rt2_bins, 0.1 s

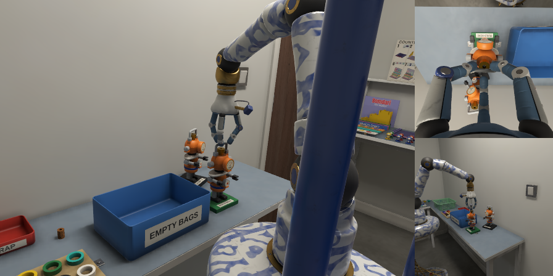R 518 -65 1027, 0 -1 -100, 21 98 -1, 28, tips 0 -23 147, 19 11 147, -19 11 147. Base. Camera -282 422 1305, 85 -45 -28, -46 -89 6

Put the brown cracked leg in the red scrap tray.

0 128 128 128 128 128 128 200 128 128 128 128 128 128 128 128 128 128 128 128
